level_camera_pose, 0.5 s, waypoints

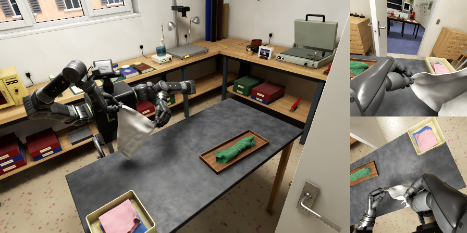R -284 438 805, 56 56 61, -2 74 -67, 0, tips 11 47 121, 19 52 125, 3 57 127, -13 47 122, -27 49 110. L -145 599 865, -48 66 -58, -73 6 68, 0, tips 16 -47 124, 23 -55 127, 3 -44 124, -12 -47 122, -28 -49 109. Base. Camera 823, -4 54 84, 100 8 0
R429610451556556561498574433000t500500500i500500500m500500500r500500500l500500500 L464650466452566442427506568000t500500500i500500500m500500500r500500500l500500500 B500500500

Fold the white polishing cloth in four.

R427612453536570562518560422000t508524487i501483492m502486493r500501500l500501500 L466646473459576450430508571000t503464481i495524489m502506496 B500499500
